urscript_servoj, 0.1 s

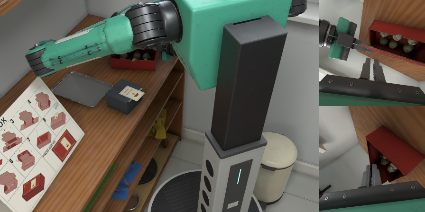R joints 69 13 -125 100 -18 -70 50, 560 60 926, 85 37 -38, -48 21 -85, 3. L joints 46 52 -72 119 50 -46 37, 528 123 1002, 40 -53 -75, 56 79 -26, 9. Torso joints 805. Base. Camera -883 567 1999, 68 -25 -69, -35 -94 -1
servoj([1.2067, 0.2189, -2.1872, 1.7393, -0.3065, -1.2197, 0.8791]) # right
rq_move(247) # right
servoj([0.8055, 0.9145, -1.2551, 2.0813, 0.8651, -0.8050, 0.6540]) # left
rq_move(234) # left
set_torso([0.805])
set_base([0.000, 0.000, 0.0000])

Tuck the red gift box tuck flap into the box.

servoj([1.2039, 0.2197, -2.1860, 1.7370, -0.3135, -1.2187, 0.8864]) # right
rq_move(255) # right
servoj([0.7764, 0.9212, -1.2602, 2.0802, 0.8375, -0.7835, 0.6557]) # left
rq_move(255) # left
set_base([0.000, 0.000, -0.0002])
